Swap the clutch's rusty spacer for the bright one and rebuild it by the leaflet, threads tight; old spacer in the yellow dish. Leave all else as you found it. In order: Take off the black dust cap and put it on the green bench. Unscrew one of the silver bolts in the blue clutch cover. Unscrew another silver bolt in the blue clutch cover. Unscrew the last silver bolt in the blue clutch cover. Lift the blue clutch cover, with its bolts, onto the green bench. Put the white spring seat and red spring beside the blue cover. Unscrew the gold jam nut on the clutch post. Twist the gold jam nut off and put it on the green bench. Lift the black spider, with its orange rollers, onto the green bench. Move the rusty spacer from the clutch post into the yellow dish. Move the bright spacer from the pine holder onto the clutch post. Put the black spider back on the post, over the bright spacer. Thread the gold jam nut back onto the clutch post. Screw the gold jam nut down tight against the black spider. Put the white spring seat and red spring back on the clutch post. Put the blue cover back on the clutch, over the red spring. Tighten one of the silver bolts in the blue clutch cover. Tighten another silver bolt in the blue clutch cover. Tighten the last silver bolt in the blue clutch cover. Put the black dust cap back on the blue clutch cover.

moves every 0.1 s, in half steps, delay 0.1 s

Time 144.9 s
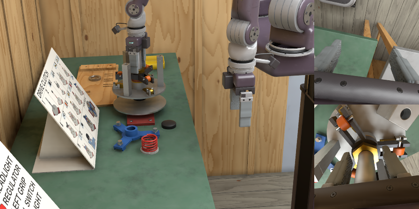C524 R476673700500600500534500594059e516558698 L550655560500600500510500400094e562530572

R503498499500548500500
R502498501500592500500
R502498501500614500500
R502500501501616498500
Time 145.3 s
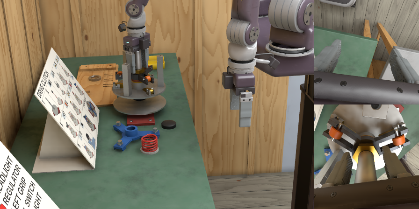C524 R476673700500600500572500569059e516558698 L550655560500600500510500400094e562530572

R502498501501616498500
R502498501500618500500
R502498501502618501500
R503498499502618501500
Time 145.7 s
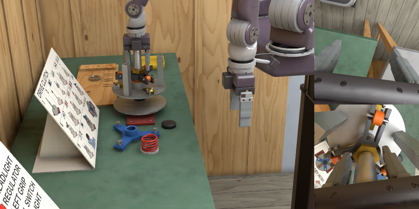C524 R476673700500600500598500479059e516558698 L550655560500600500510500400094e562530572

R503498499500618500500
R502498501500616500500
R502500501500616500500
R502500501500618500500
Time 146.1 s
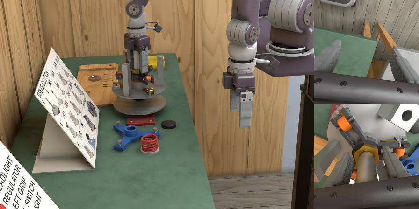C524 R476673700500600500556500417059e516558698 L550655560500600500510500400094e562530572

R502498501500618500500
R502498501500618500500
R503498499500616500500
R502498501500616500500
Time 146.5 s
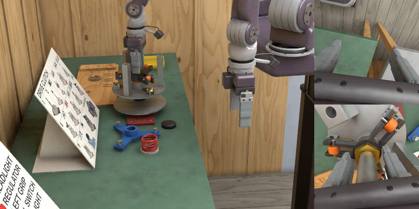C524 R476673700500600500472500404059e516558698 L550655560500600500510500400094e562530572

R502498501500618500500
R502498501500618500500
R502498501500618500500
R502498501500618500500
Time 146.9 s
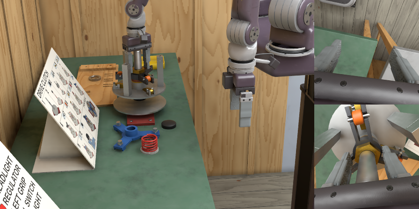C524 R476673700500600500409500460059e516558698 L550655560500600500510500400094e562530572

R503498499500618500500
R503498499502616501500
R502498501502616501500
R502498501500610500500
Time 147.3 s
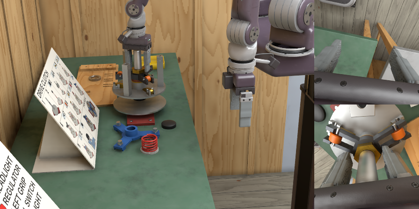C524 R476673700500600500410500544059e516558698 L550655560500600500510500400094e562530572

R502500501500570500500
R502500501500526500460
R502498501500502500460
R502498501500498500460
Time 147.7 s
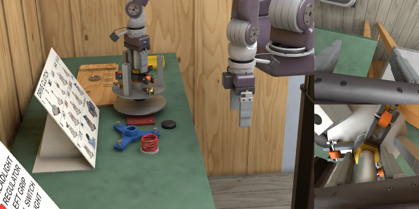C524 R476673700500600500436500577044e515559698 L550655560500600500510500400094e562530572

R502498501500498500490
R502498501500492500490
R502498501500452500490
R502498501500408500500
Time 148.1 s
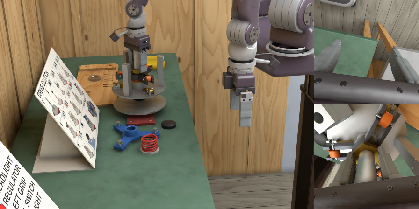C524 R476673700500600500431500572043e515559698 L550655560500600500510500400094e562530572

R503498499500386500500
R503498499499382502500
R503498499497382501500
R503498499498384499500
